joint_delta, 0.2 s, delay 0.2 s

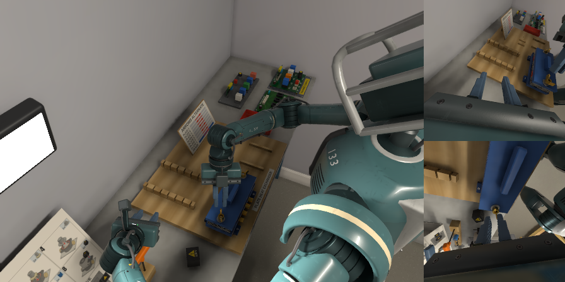R joints 61 6 -71 92 -102 90 131, 357 103 152, -23 30 -93, -78 -63 -1, 14. L joints 35 70 -47 97 -58 46 -66, 489 269 166, 37 -74 -56, -89 -45 0, 34. Torso joints 505. Base. Camera 80 564 946, 40 -58 -71, -81 -58 2

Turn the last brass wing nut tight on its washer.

R500502500501500500499500 L501500499501498499502500 B504501538
